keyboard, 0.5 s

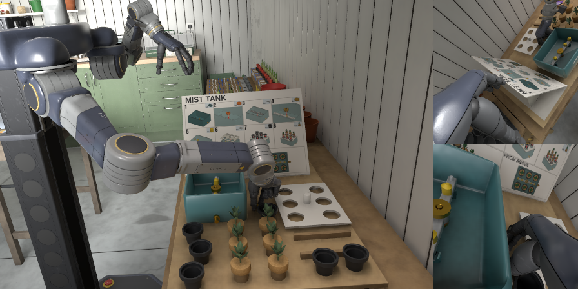R 78 530 863, -16 98 7, 43 0 90, 8, tips 15 35 124, 24 58 126, 6 58 125, -10 41 64, -21 39 58. L -167 199 1229, 0 100 0, -92 0 40, 96, tips 15 12 123, 21 -106 124, 4 -106 125, -13 -107 122, -28 -104 102. Base. Camera 560, -2 37 93, 100 6 0

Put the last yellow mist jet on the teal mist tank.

R> a1 r59 w1 x8 thumb 1 2 -1 index 0 -1 0 middle 0 -1 0 ring 0 0 -3 little 1 0 -2
